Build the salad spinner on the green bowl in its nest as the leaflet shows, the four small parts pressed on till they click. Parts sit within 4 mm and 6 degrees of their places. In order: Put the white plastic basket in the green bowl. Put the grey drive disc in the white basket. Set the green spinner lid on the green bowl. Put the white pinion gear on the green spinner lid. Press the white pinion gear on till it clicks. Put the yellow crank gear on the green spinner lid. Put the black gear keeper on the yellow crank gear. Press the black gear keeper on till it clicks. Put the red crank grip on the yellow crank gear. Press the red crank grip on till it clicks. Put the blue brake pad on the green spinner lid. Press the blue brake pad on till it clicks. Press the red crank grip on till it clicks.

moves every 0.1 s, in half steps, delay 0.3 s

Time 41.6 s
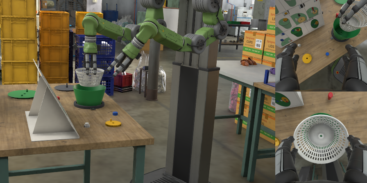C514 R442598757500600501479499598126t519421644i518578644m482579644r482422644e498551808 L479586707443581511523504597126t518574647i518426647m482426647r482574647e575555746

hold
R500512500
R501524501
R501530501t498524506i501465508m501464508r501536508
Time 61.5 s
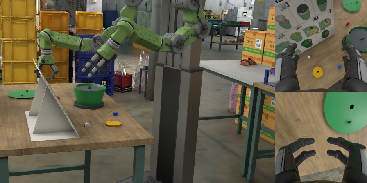C514 R367626813500600500400500500030t518477631i518523630m482523630r482477630e442568811 L447586688443581511524504597126t518574647i518426647m482426647r482574647e540554726

B532493500
B523495500
B513497500
hold
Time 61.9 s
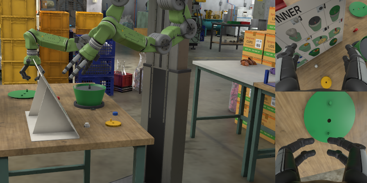C514 R350626804500600500400500500030t518477631i518523630m482523630r482477630e427568802 L430587679443581511524503597126t518574647i518426647m482426647r482574647e525554717

hold
hold
hold
hold
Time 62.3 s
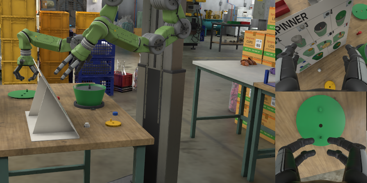C514 R346626802500600500400500500030t518477631i518523630m482523630r482477630e424568800 L426586677443581511524504597126t518574647i518426647m482426647r482574647e523554715

hold
hold
hold
hold
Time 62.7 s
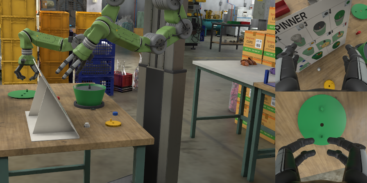C514 R347626802500600500400500500030t518477631i518523630m482523630r482477630e424568800 L426586677443581511524504597126t518574647i518426647m482426647r482574647e522554715

hold
R502514509t500506499i500496500m500496500r500504500
R501532516500502500500t500507499i500495500m500495500r500505500
R502542520t500506500
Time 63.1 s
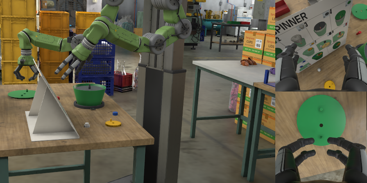C514 R347626802500600500400500500030t518477631i518523630m482523630r482477630e424568800 L426586677443581511524504597126t518574647i518426647m482426647r482574647e522554715

R502542520501502501500t500499500i500499500m500499500r500501500
R503544519t500502498i500495497m500495497r500506497
R504544513t500498500i500499500m500499500r500501500
R504538507t500502499i500494498m500494498r500506498
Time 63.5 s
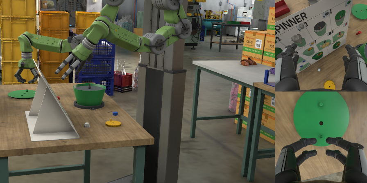C514 R346633805501600500400501501019t518483630i518519630m482518630r482482630e423569802 L426586677443581511524504597126t518574647i518426647m482426647r482574647e522554715

R503528503t500500502i500500502m500500502r500499502
R503516500t500502499i500497499m500497499r500503499
Rt500500501i500502502m500502502r500498502
Rm500502501r500498501
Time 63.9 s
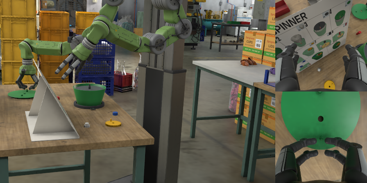C514 R347643808500600500400500501016t518483630i518515629m482515629r482485629e423569802 L426586677443581511524504597126t518574647i518426647m482426647r482574647e522554715

Ri500502501r500498501
Rt500503500i500498500m500498500r500502500
Rt500505500i500495500m500495500r500505500
Rt500505500
Rt500504500i500495500m500495500r500505500
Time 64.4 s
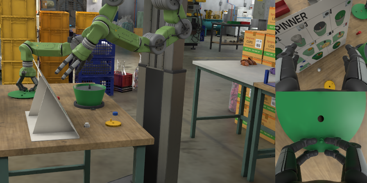C514 R347644808500600500400500501016t518483630i518516631m482516631r482484630e423570802 L426586677443581511524504597126t518574647i518426647m482426647r482574647e522554715

Rt500503500i500501500m500495500r500505500
Rt500498500m500495500r500505500
Rm500495500r500505500
Rt501500500i500498500m500499500r500501500
